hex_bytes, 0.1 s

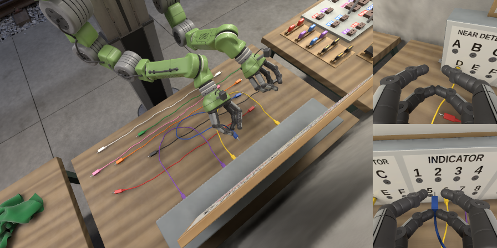R 106 565 247, 48 49 -72, -83 0 -56, 20, tips 18 -18 146, 18 18 146, -18 9 143, -18 -9 143. L 279 561 419, 71 50 -50, -58 0 -81, 20, tips 18 18 147, 18 -18 147, -18 -4 142, -18 7 142. Base. Camera 710, -9 90 43, 100 10 0

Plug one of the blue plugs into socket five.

7737E58AD800800800D728008008008008008008008008008008008007FC7FD80C800800800D84800800800800800800800800800800800800800800800
